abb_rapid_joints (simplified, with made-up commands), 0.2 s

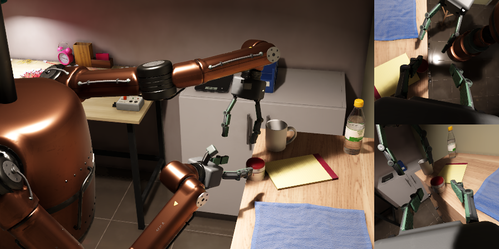R joints 36 13 -20 103 -138 58 -11, 627 121 1047, 59 73 -35, 78 -63 0, 85. L joints 114 -2 120 57 -89 -112 39, 638 209 1107, -17 -39 -90, -92 39 0, 85. Torso joints 413. Camera 638 -1201 1976, -10 86 -51, 99 9 -4
T_ROB_R: MoveAbsJ [36.3,12.7,-19.7,103.5,-138.4,57.6,-10.5], v10, fine, tool0;
T_ROB_R: g_MoveTo 85.3;
T_ROB_L: MoveAbsJ [114.3,-1.9,120.4,57.4,-89.2,-111.9,39.3], v10, fine, tool0;
T_ROB_L: g_MoveTo 85.3;
Set_torso [412.7];

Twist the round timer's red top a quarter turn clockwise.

Stop;
